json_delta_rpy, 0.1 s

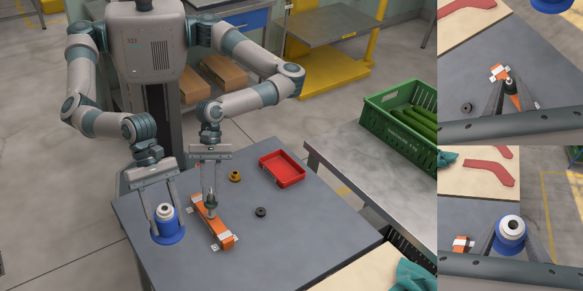R 913 21 221, 60 18 -78, 29 -96 0, 57. L 756 153 131, 57 -8 -82, -12 -99 1, 26. Base. Camera 1549 45 1049, -74 12 -66, 16 99 1

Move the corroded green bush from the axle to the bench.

{"right": {"grip": 0.38}, "left": {"position": {"x": -0.1, "y": 0.2, "z": 16.8}, "grip": 0.14}}
